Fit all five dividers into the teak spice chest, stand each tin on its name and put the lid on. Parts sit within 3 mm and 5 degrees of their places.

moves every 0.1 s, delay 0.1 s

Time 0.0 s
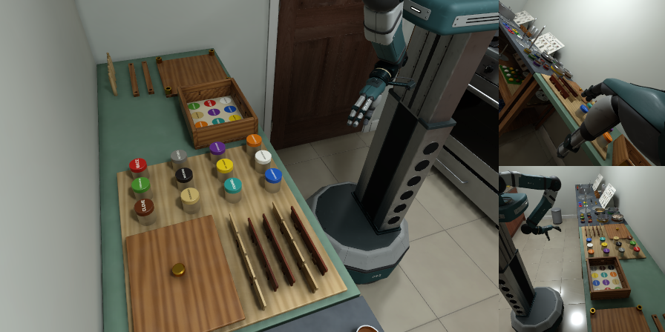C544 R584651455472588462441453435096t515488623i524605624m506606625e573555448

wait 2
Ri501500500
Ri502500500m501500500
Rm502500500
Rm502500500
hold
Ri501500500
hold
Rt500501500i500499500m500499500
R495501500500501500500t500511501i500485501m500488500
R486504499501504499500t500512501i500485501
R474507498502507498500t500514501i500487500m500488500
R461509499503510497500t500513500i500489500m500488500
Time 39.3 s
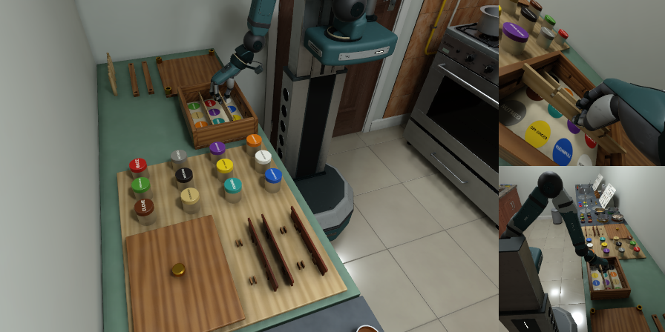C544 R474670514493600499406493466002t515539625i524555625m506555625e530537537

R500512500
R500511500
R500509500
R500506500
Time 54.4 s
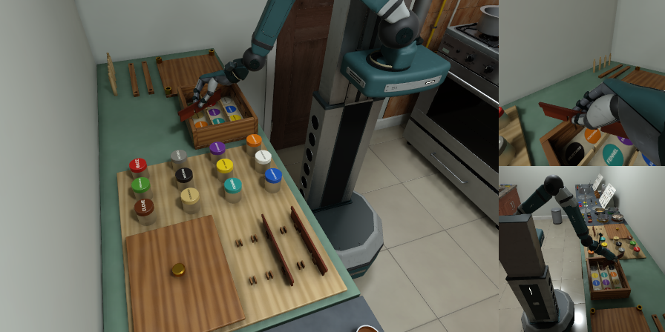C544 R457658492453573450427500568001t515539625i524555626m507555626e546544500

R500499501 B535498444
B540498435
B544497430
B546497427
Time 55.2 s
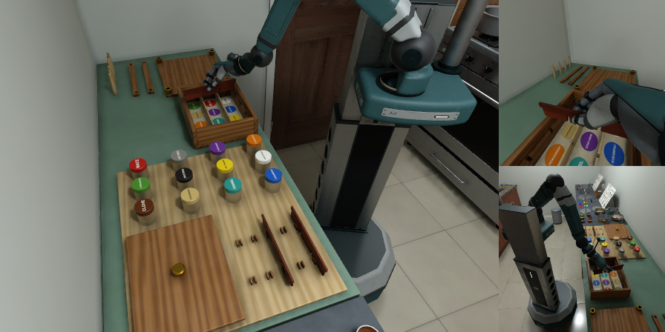C544 R464658519437573473461500592001t515539625i524555626m507555626e549544490

B530498452
R500500501 B523499462
R500500501 B516499475
B508499487
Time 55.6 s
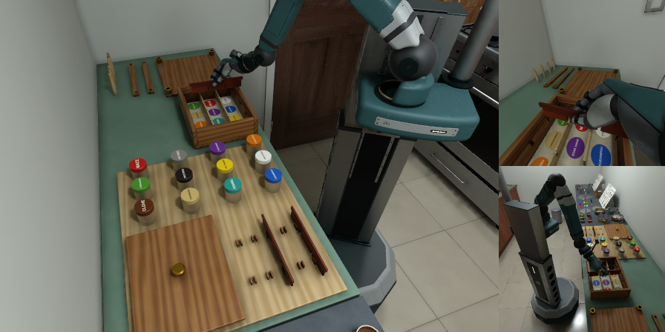C544 R468658525434573481472500596001t515539625i524555626m507555626e549544486

R499500499
R500500501
hold
hold
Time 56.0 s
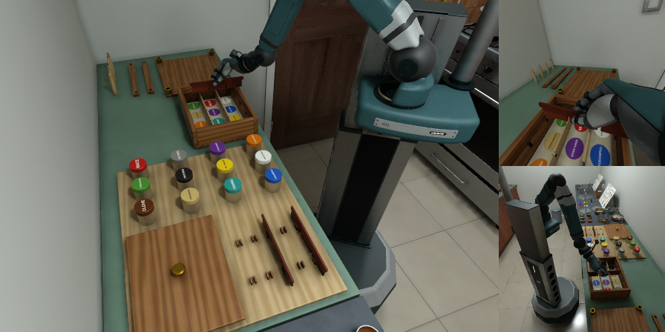C544 R468658525434573481472500596001t515539625i524555626m507555626e548544486

R494503501 B500500500
R487507504500499499500
R483514505501498498500
R484520504501498499500
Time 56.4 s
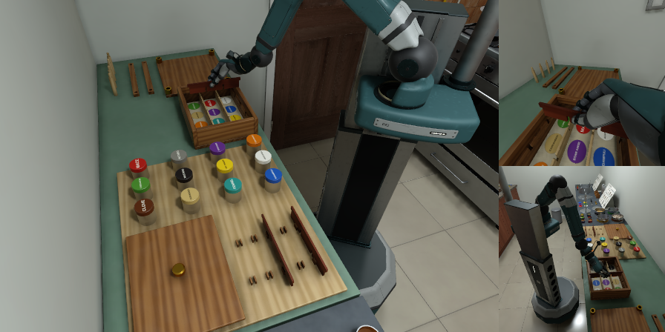C544 R463661526435574480471500596001t515539625i524555626m507555626e545548487

R490519503
R497515501
R501508501500500500500
hold
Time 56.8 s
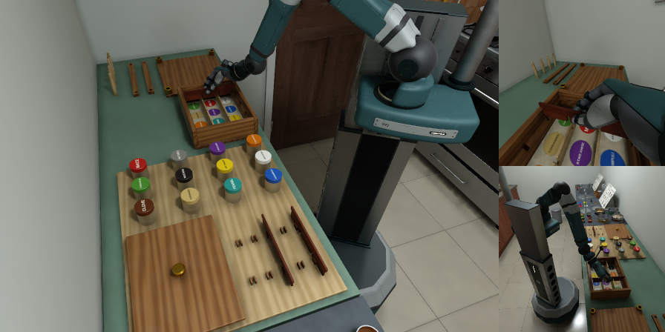C544 R460668527436574480470500595001t515539625i524555626m507555626e542554489

hold
R500500500
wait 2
R500501500
R500504500
R500507500
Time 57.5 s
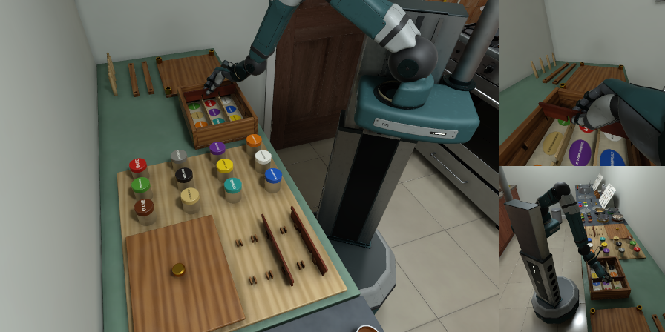C544 R460668527436574480470500595001t515539625i524555626m507555626e542555489

R500510500
R500511500
R500511500
R501510500
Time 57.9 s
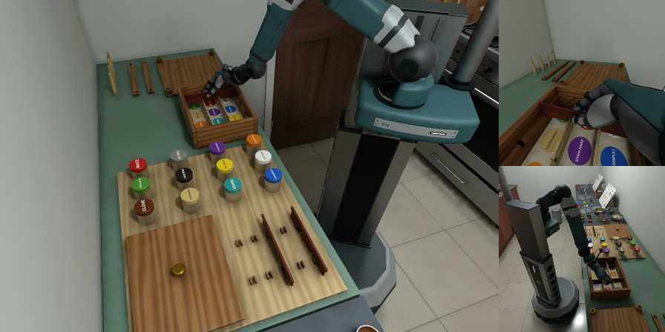C544 R460673527436574480470500595001t515539625i524555626m507555626e540559490

R500508501
R500506501
R500504501
R500502501
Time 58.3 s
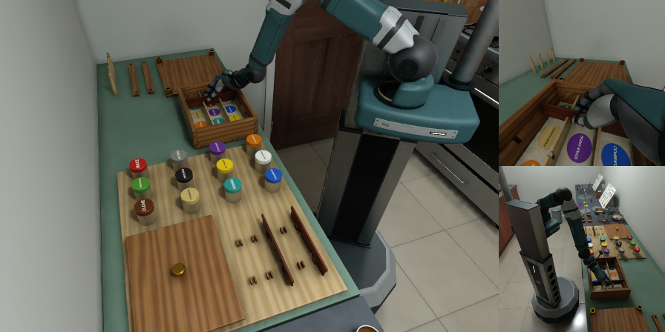C544 R460676527436574480470500595001t515539625i524555626m507555625e539561491

R501501499
R501501498
R500501499
R500502501
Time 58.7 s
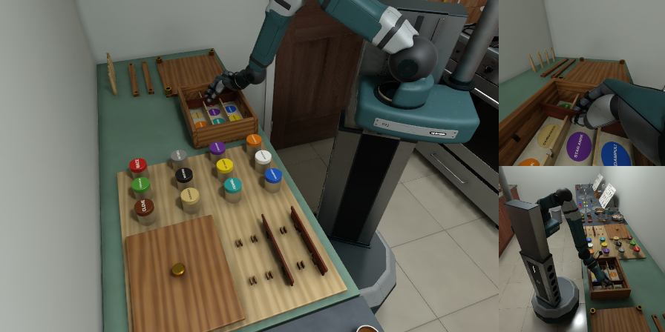C544 R460677527436574480470500595001t515539625i524555626m507555626e539561491

hold
R500501500
hold
hold
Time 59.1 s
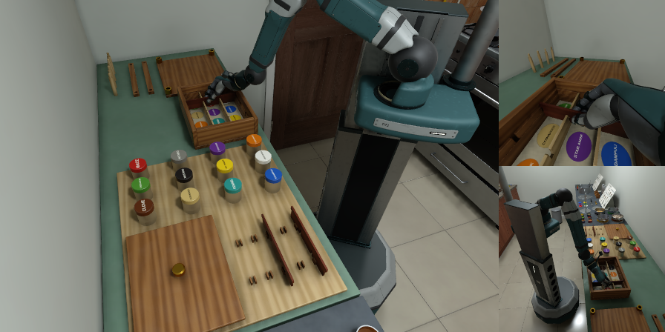C544 R460677527436574480470500595001t515539625i524555626m507555626e538562491

hold
R500503500
R501506500
R501506500
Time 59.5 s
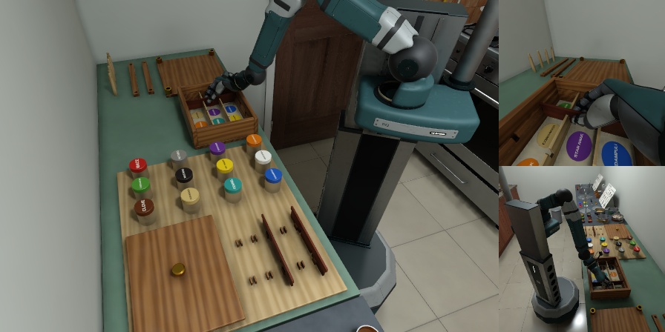C544 R460678527436574480470500595001t515539625i524555626m507555626e538563491

R500504501
R500503500
R500502500t501505499i500498500
Rt500502500i500499500m500499500
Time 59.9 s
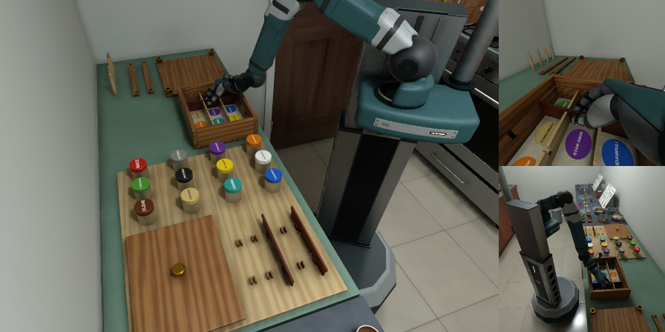C544 R460680527436574480470500595001t515539625i524555626m507555626e538564491

Rt500499500i500501500m500501500
Rt500497500i500503500m500503500
Rt500495500i500505500m500506500
Rt500492499i500507500m500507500
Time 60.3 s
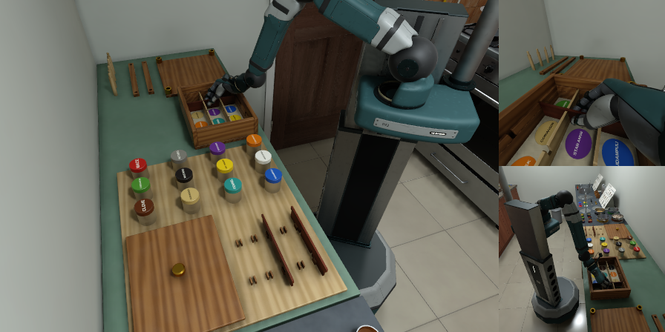C544 R460680527436574480470500595006t515537625i524557626m507557626e538564491

Rt500495499i500504500m500504500
Rt500498499
hold
Rm500499500
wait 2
R500490500
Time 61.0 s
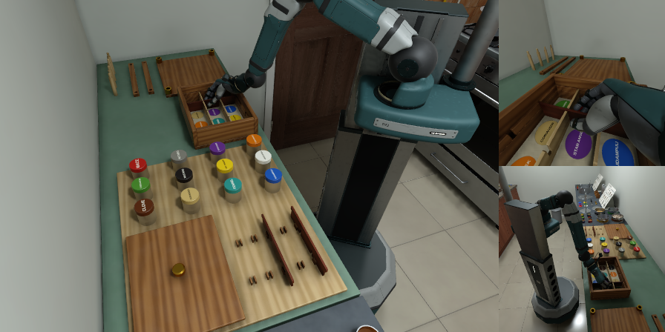C544 R460680527436574480470500595015t515531624i524562626m507562626e538564491

R500479500
R500465499
R498457496500499500500
R488467481500496500500
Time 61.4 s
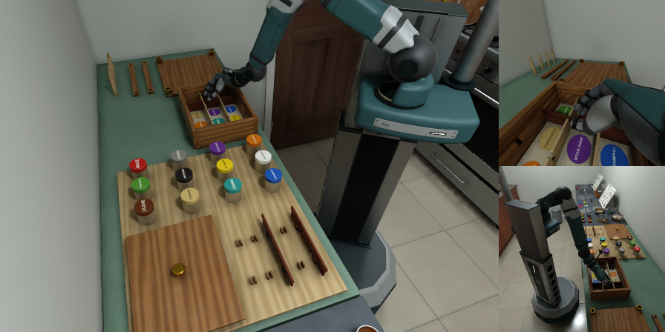C544 R460669527436574480470500595015t515531624i524562626m507562626e542553488

R477483466500493500500
R470494458500491500500
R468498455500491500500
R469499455500491500500
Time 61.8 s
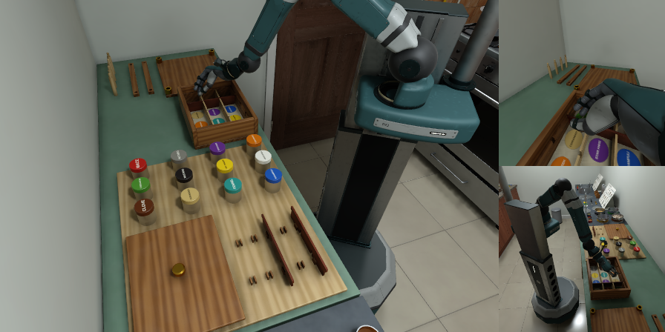C544 R450662512438574473460500592015t515531624i524562626m507562626e539552480

R469500455500491501500
R469500454500491501500
R469500455499492500500
R470499457499492500500
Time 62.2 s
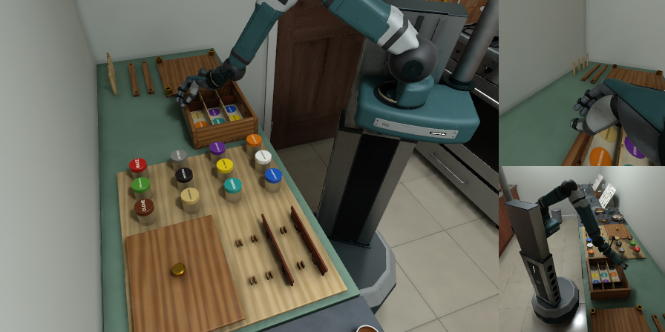C544 R437662492442574465448500585015t515531624i524562626m507562626e534555471

R473500460500493501500
R479500468500494501500
R487500479
R494499489500498500500
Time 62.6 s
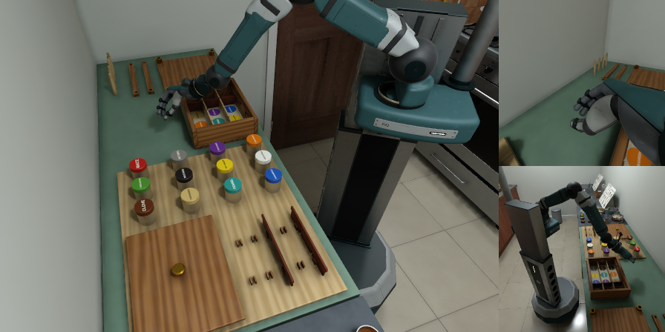C544 R426662477445573459440500580015t515531624i524562626m507562626e530559465

hold
hold
hold
B499500502
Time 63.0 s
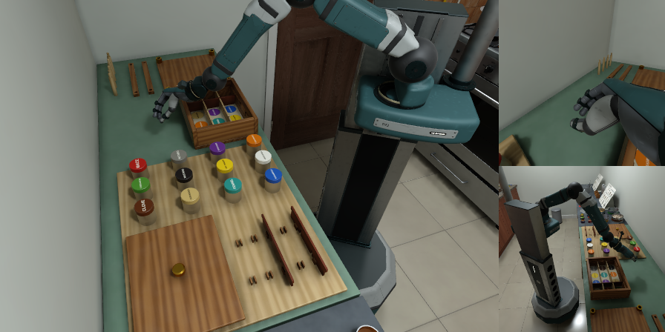C544 R426662475446573459439500579015t515531624i524562626m507562626e530559465

B497500507
B494500515
B490500524
R500500499 B487500532
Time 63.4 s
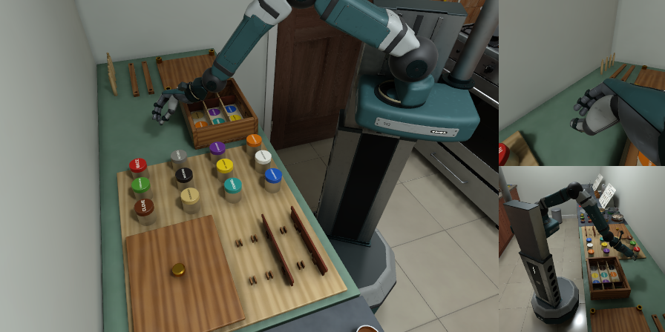C544 R426662471447573457437500577015t515531624i524562626m507562626e531559465

B484499539
B481499545
B477499551
R500499500 B475499558
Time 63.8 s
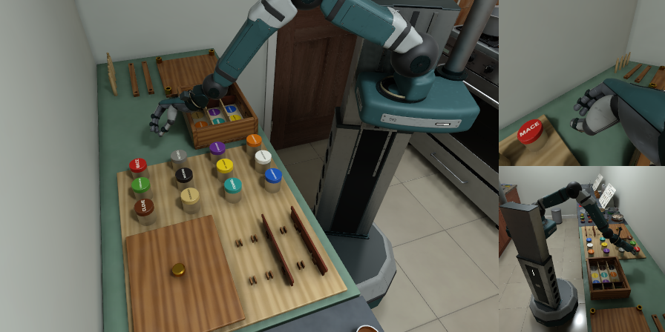C544 R429662452454573450426500567015t515531624i524562626m507562626e534559462

B473498564
R500500499 B471498568
B470498571
B468498575
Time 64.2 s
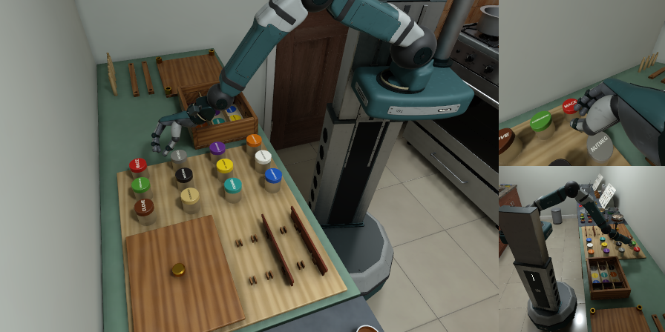C544 R438662428466573441413500550015t515531624i524562626m507562626e538559458

B467498578
B467497580
R500500499 B466497581
B466497579
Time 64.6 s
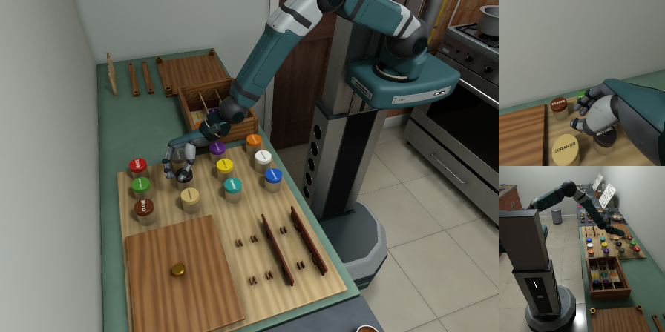C544 R452662404480573435405500530015t515531624i524562626m507562626e543559456

B466497579
B467497578
B468497575
R500500500 B469498572
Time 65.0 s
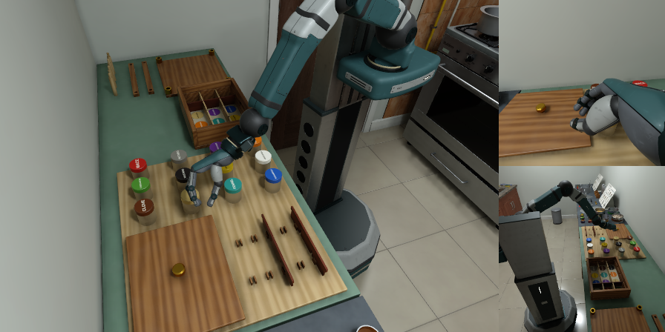C544 R477662380498573432400500503015t515531624i524562626m507562626e551559455

B470498569
B473498566
B475498560
R500500500 B477498553
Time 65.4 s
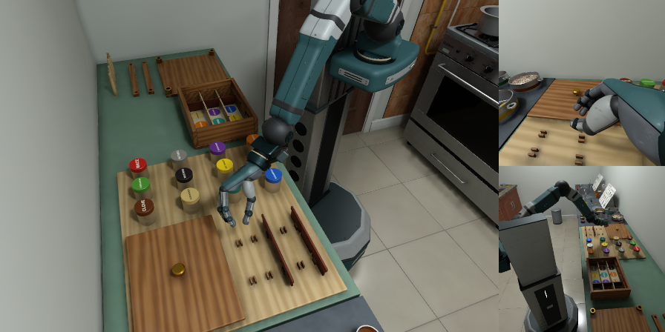C544 R499662368512573433402500482015t515531624i524562626m507562626e556559456

B480498547
B483499540
B486499533
B489499527
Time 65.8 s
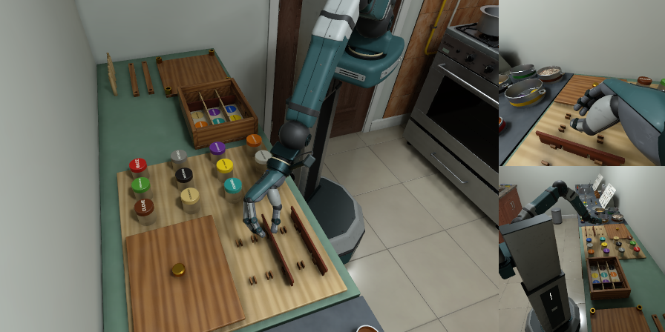C544 R513662363520573435405500470015t515531624i524562626m507562626e559559457

R500500500 B493499520
B496499512
R500500500
hold
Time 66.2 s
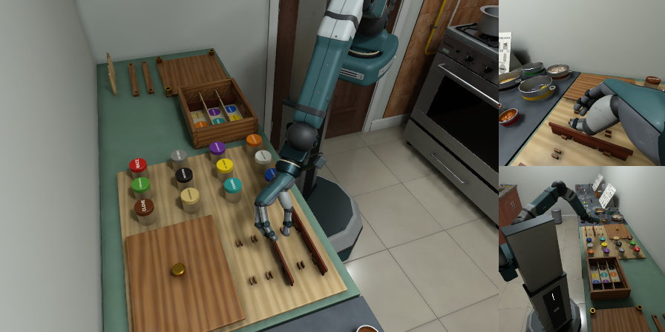C544 R518662361522573436406500467015t515531624i524562626m507562626e560559458

hold
R500509500 B500500500
R501521501
R501533501
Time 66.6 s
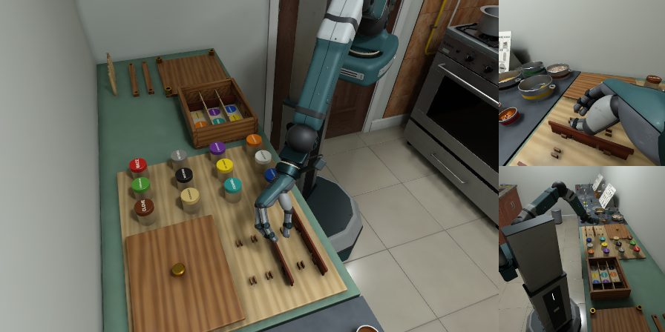C544 R518666362522573436406500467015t515531624i524562626m507562626e559562456

R501538501
R500533501
R500523501
R500512501
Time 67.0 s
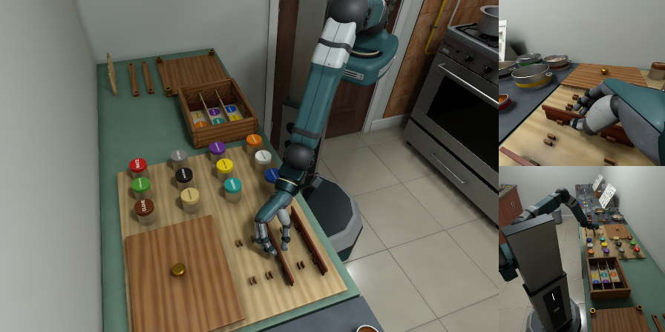C544 R518679362523573436406500467015t515531624i524562626m507562626e557571453

hold
hold
Rt500505500i500493500m500494500
hold
Rt500505500i500492499m500494499
